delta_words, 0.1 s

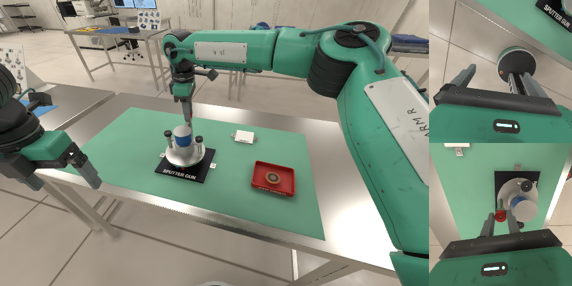R -91 323 502, 1 100 -1, -8 -1 -100, 28. L -306 296 199, 0 100 0, 100 0 3, 110. Camera 502, 0 68 74, 100 0 0

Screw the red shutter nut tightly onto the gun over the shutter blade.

R up 1 tipaway 0 open 11 L right 0 tipaway 0
